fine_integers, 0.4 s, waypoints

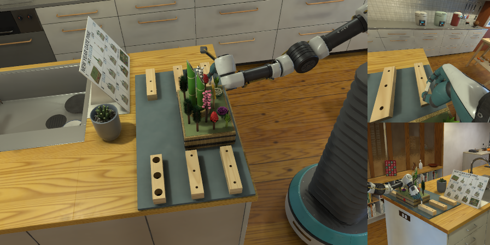R 530 -556 107, 25 -43 -87, -86 -50 0, 12, tips 15 27 124, 15 66 125, 6 44 67, -10 40 60, -21 40 54. Base. Camera 1195 384 1054, -32 -59 -74, -85 53 -6
52994,-55578,10702,24328,-14001,6515,1248,1527,2741,12368,1530,6605,12484,635,4373,6746,-982,4029,5962,-2126,3990,5412,0,0,0

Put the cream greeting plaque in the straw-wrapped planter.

52991,-55605,15950,24325,-14001,6521,0,1596,3490,12186,1615,5890,12298,636,4373,6389,-985,4129,5758,-2135,4112,5168,3,-25,1
